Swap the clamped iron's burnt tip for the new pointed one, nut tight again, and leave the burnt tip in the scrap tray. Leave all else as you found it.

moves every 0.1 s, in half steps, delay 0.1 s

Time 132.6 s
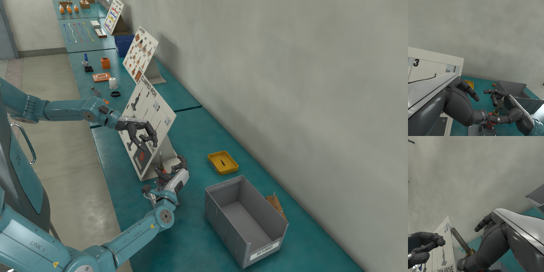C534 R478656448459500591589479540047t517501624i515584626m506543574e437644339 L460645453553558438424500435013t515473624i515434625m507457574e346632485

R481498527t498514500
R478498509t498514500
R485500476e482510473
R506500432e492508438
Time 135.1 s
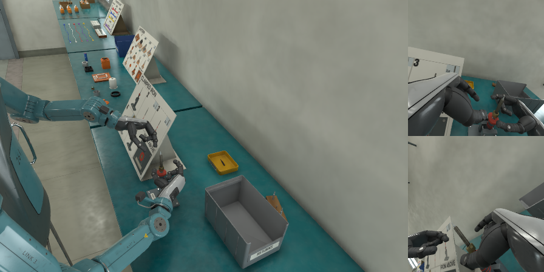C534 R475656440459500591589479540039t515509624i515584626m506543574e434645330 L460645454553558438424500435013t515473624i515434625m507457574e346632485

R536498519
R525498529
R506500534
R494500537t498510501
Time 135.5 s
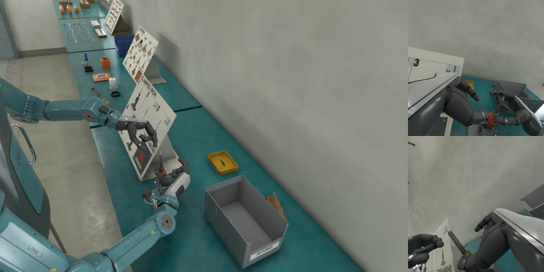C534 R479656443459500591589479540048t517501624i515584626m506543574e437644335 L460645453553558438424500435013t515473624i515434625m507457574e346632485

R491500536t498512501
R489500535t498513501e487502531
R486500534t498515500e484502529
R480500519t498516500e482504510
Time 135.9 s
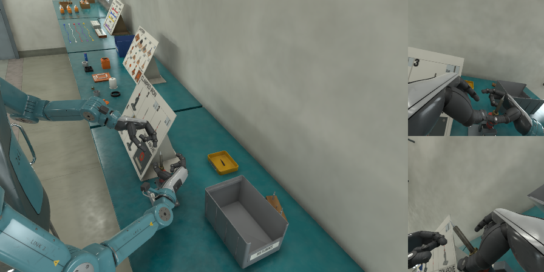C534 R476656449459500591589479540047t516501624i515584626m506543574e436644341 L460645453553558438424500435013t515473624i515434625m507457574e346632485

R481498495t498515500
R497500451t499511500
R517500421t500505500
R536500446t501495501
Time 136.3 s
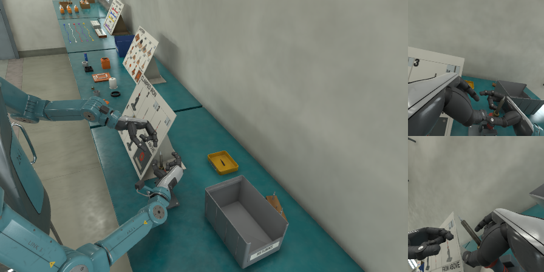C534 R473656448460500592590479539031t514517624i515584626m506543574e433645337 L460645454553558438424500435013t515473624i515434625m507457574e346632485

R541500494t501491501
R530500524t500494500
R508500534
R494500537t498509500
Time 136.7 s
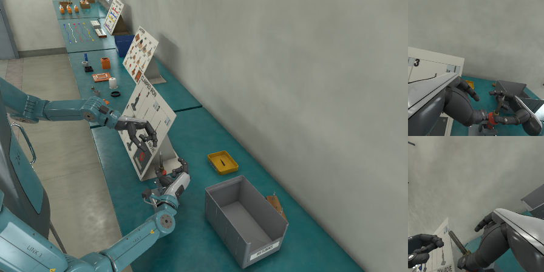C534 R479656443459500591589479540048t517501624i515584626m506543574e437644335 L460645454553558438424500435013t515473624i515434625m507457574e346632485

R488502540t498512500
R486500539t497513500
R484498535t497514500
R480498519t497514500
